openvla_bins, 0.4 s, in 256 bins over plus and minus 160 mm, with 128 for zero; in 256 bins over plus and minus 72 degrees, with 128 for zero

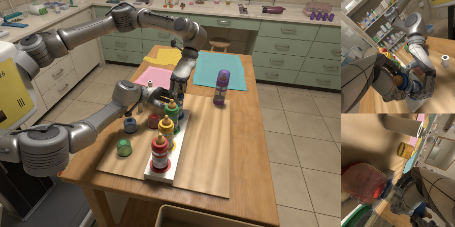R 18 -28 908, 89 44 11, 13 -48 87, 49, tips 13 16 134, 25 82 135, 6 80 135, -12 77 131. L 29 -79 859, -2 77 63, 41 -57 71, 47, tips 13 -16 134, 26 -80 135, 7 -79 135, -11 -47 60. Base. Camera 1499, 2 -77 -64

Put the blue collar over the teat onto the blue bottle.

128 128 128 128 128 128 84 128 128 128 128 128 128 128 128 128 128 128 128 127 128 127 127 155 151 78 128 128 128 128 128 128 128 128 128 128 128 128 128 128 128
